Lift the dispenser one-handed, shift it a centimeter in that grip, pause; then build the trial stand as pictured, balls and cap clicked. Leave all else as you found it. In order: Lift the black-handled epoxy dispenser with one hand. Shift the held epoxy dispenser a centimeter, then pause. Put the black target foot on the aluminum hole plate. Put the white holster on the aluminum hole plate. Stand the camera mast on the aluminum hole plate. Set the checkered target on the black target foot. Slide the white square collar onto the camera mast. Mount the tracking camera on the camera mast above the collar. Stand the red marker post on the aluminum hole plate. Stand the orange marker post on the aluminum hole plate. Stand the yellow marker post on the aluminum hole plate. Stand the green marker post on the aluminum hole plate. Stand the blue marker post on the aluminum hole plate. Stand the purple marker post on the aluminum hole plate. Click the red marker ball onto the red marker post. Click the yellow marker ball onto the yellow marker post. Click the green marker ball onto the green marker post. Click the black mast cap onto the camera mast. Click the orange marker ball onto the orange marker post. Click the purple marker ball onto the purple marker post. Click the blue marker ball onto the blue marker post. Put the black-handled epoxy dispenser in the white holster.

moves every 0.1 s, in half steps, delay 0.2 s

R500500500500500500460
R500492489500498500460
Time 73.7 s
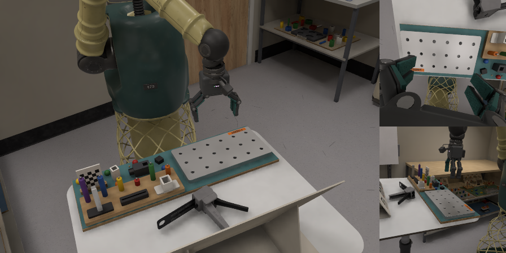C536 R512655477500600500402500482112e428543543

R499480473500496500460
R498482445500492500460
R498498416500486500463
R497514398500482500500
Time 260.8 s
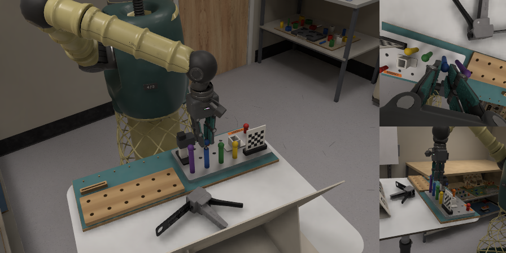C536 R502661458500600500408500460018e394572498

R499504502
R499510502
R499514502
R499514502
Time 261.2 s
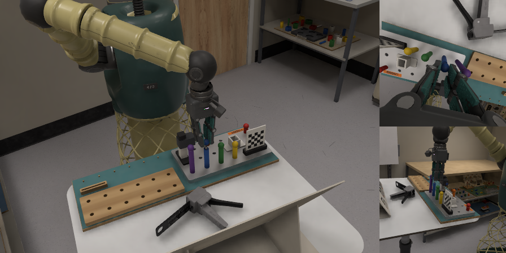C536 R502662458500600500408500460018e394572498

R500514500
R500516500
R500518500
R499518502e501508492
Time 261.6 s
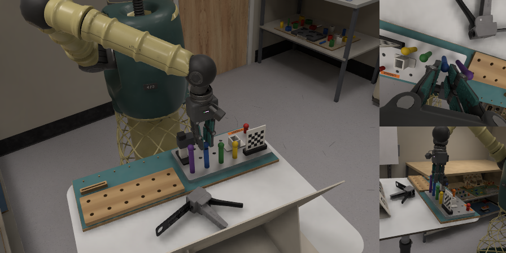C536 R502665458500600500408501460018e394573497

R499520502e501510492
Re502508495
hold
hold
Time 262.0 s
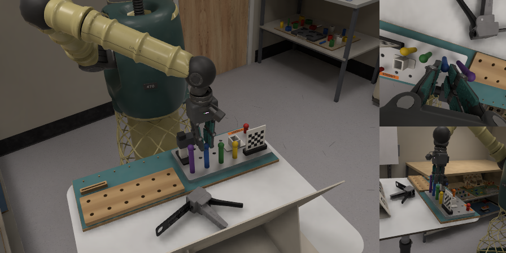C536 R502666459501600499408501460018e394573497

R499510497
R499504497501500503510
R500502500
R500500500
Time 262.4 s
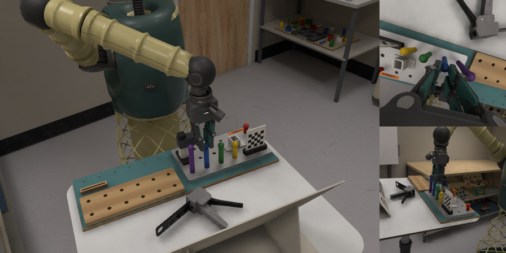C536 R502666459501600500408501460018e394573497

hold
R500498500
hold
hold
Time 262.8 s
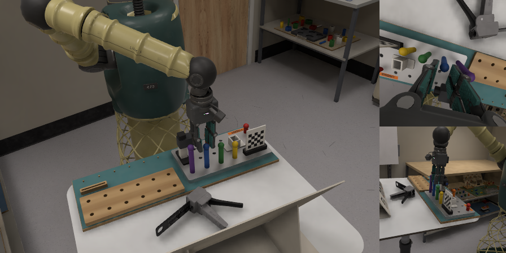C536 R502666458500600500408500460028e394572497

R496478500499490497500
R490456498495478496500e468494503
R479446493489456491500e443496501
R469448491483436488500e420504498
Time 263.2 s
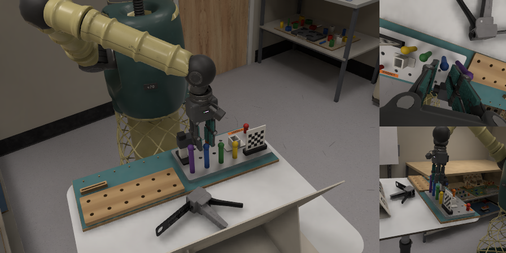C536 R501662458502600498412501453028e391572498

R462456488479424489500e411510498
R463466486475422491540e412518496
R465474485472422494540e415522495
R468482484469424495540e419526495
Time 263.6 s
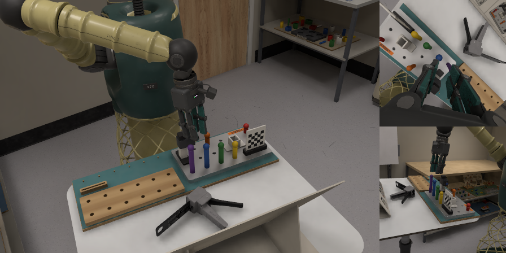C536 R494652456513598487447496415029e373574497

R467488481467424496530e421528496
R468492479465424500500e425532498
R468500477462426503500e429534497
R473508477459428504500e434538497
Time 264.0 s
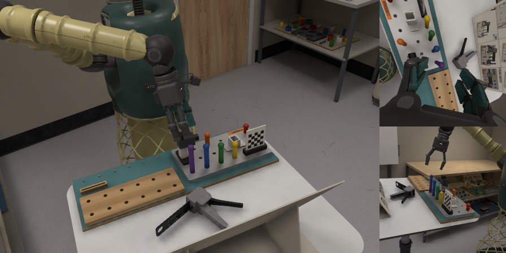C536 R486649452526593475501473404072e357580497

R477514477457430508500e443536497
R482518477455432509500e449536497
R486522477454434510500e455534498
R491526476451436513500e462534497
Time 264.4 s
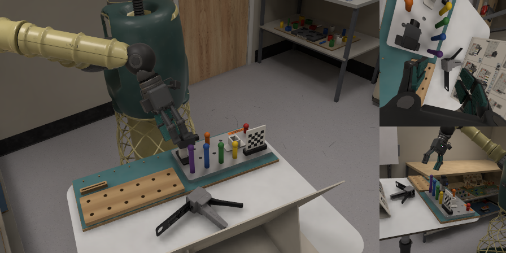C536 R481652446538585463549448431072e344587496

R495530476447438516500e469530497
R499532478446440518500e476526496
R502532481444442519500e480524496
R504534480441444520500e483522495
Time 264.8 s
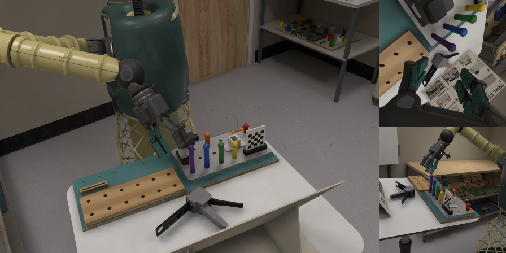C536 R480658441549574453578439484072e337594495

R507538479440448522500e491522492
R510540478439450524500e497526488
R511542479437454525500e501534483
R514548478437458525500e503544477
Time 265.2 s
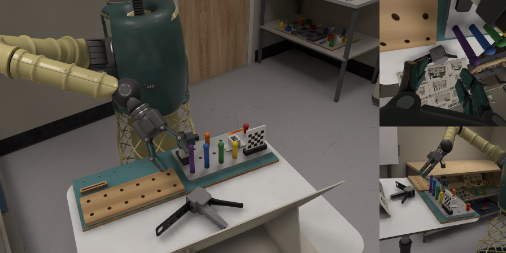C536 R481666436558560445582459541072e335599493

R518554475444464523500e510552472
R522554475455474518500
R520544480474486508500
R515532487
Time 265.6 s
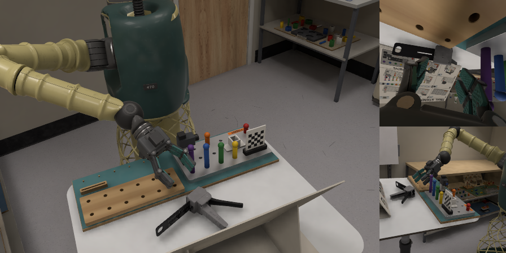C536 R485677431564547439570496571072e338608488

R507516494
R503506499
hold
hold
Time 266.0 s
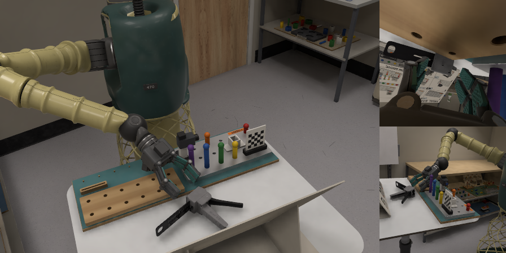C536 R487681429565545439569500573072e339613485

R508502492499502502500
R515506485498502504500
R521510483
R520512485
R514510489
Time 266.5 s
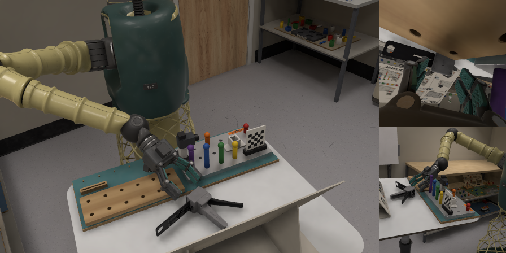C536 R489682427564546438569501572072e343612484

R508506491
R506502496
R503500499
hold
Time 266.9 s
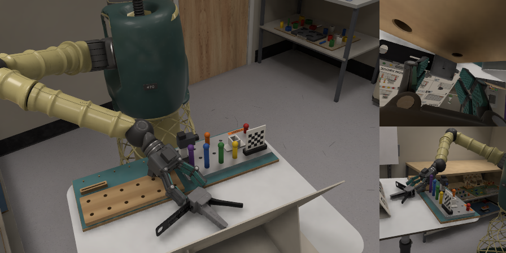C536 R491684425564546438569501572072e346613482

R500500500498500499466
hold
R500500500500500500500
hold
